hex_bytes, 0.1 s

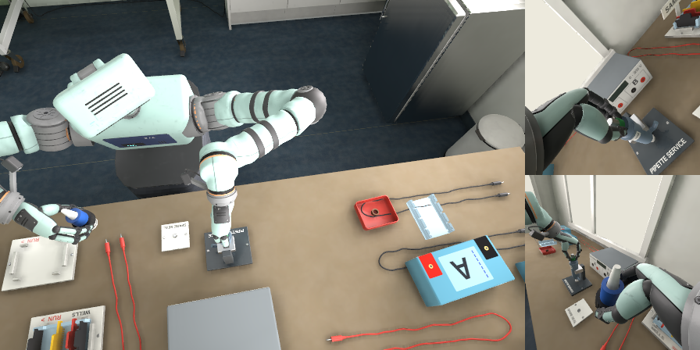R -375 629 210, 50 78 36, 59 0 -81, 37, tips 13 14 105, 18 63 105, 4 64 106. L -80 712 206, 0 100 0, -10 0 99, 14, tips 13 -24 105, 18 -50 106, 3 -52 105. Base. Camera 875, 2 89 46, 100 -3 0

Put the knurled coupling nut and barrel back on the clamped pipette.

800800800800800800BB08008008008008008008008008007FF804803800800800FEA80083380C8057D980D7FF7ED805800800800
